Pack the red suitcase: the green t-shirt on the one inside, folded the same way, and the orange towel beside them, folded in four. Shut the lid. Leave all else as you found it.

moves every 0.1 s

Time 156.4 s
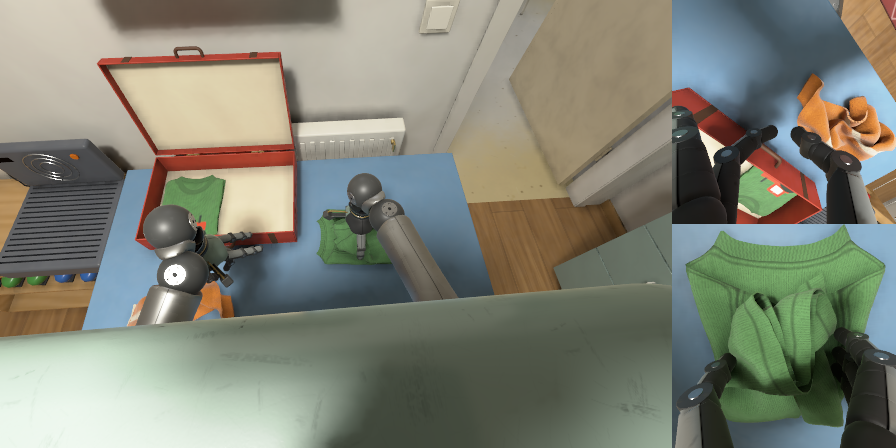C564 R521698336500600500493500600112t500434645i523564647m500564646r477564646e558632254 L438668299500600500428500430014t500517645i523400631m500485647r477398629e426629214 E495564

hold
hold
Rt500501500
Rm500500501
hold
R500501499
hold
R501501500t500500499
R501501500
Rm500499500
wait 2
Rm500500499
Rt500501501
hold
Ri500500499
hold
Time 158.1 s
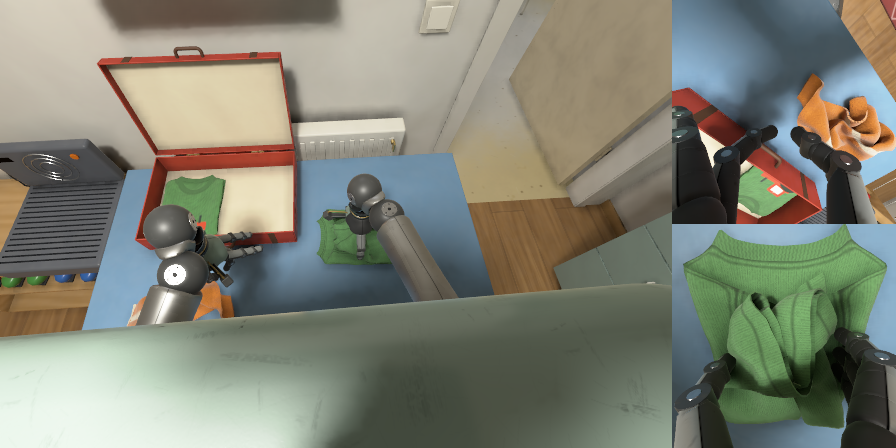C564 R521698336500600500493500600112t500434645i523564646m500564646r477564646e558632254 L438668299500600500428500430014t500517645i523400631m500485647r477398629e426629214 E495564

Rm500500501
hold
Ri500500501r500499501
hold
R500501498500498500500
R500502497500495500500
R500502496500493500500
R499501494500492500500i500499500
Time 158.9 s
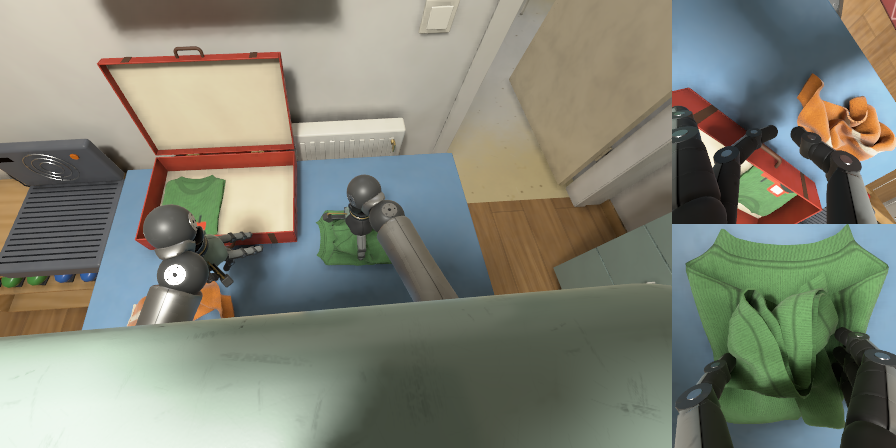C564 R521698335500600501487500599113t500434645i523565647m500565647r477564647e559632254 L438668299500600500428500430014t500517645i523400631m500485647r477398629e426629214 E495564

R499501493499491500500
R499501492499490500500m500499500r500499499
R499501492500489501500m500498500
R499501491500488500500
R499501491499487500500
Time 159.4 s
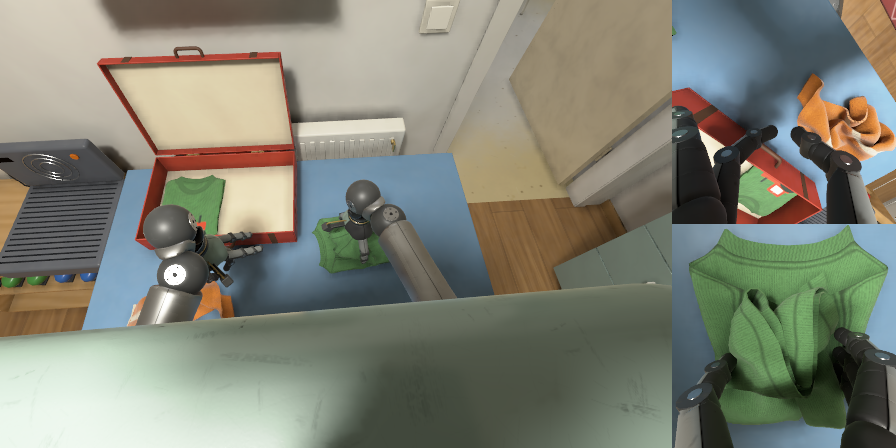C564 R520698332500600501469499595112t500435645i523564647m500564646r477563646e560633252 L438668299500600500428500430014t500517645i523400631m500485647r477398629e426629214 E495564

R499501490499487500500m500499501r500501500
R499501490500487500500
R498501489500487500500
R498501489499487500500r500500501
R498501490499488500500
